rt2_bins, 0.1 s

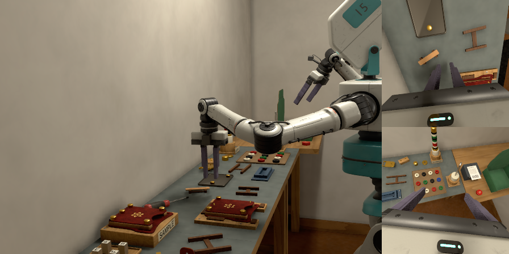R 462 -329 1132, 57 -3 -82, -6 -100 0, 128. L 515 402 921, -1 0 -100, -95 -31 1, 29. Base. Camera -331 1575 1338, 61 -77 -16, -79 -62 -4

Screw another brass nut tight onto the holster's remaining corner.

0 128 128 128 128 128 128 0 137 115 128 128 127 140 198 128 128 128
